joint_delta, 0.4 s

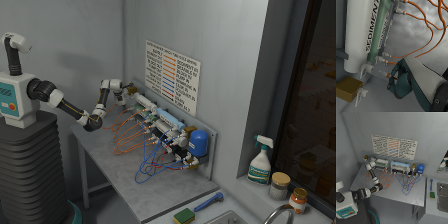R joints 25 39 107 45 -99 157, 549 -384 1059, 80 42 -43, -27 -39 -88, 0, tips 17 36 107, 19 53 109, 7 45 62, -11 43 56, -22 42 51. Torso joints 397. Base. Camera -1246 -1379 1970, 85 30 -44, 35 -93 5

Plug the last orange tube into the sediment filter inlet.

R500500500500500500501t501507496i501493496r500500500l501500500 B500500500
